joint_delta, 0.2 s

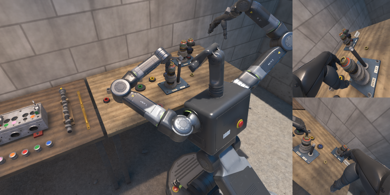R joints 24 124 40 98 -59 93 -151, 370 -343 381, 0 0 -100, 100 0 0, 96, tips 15 -12 123, 21 106 124, 4 106 125, -13 107 122, -28 104 102. L joints 122 26 -80 106 80 -60 40, 501 -67 197, 15 -18 -97, -63 74 -24, 38, tips 15 -8 124, 13 -78 125, 6 -43 74, -10 -41 66, -21 -40 59. Torso joints 135. Base. Camera -253 606 842, 62 -40 -67, -58 -81 -5

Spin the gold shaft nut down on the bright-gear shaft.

R504499500502501503501500t500500500 L508472500510484493539506t500500500i501488500m500500500r500500499l500500500 B500500500
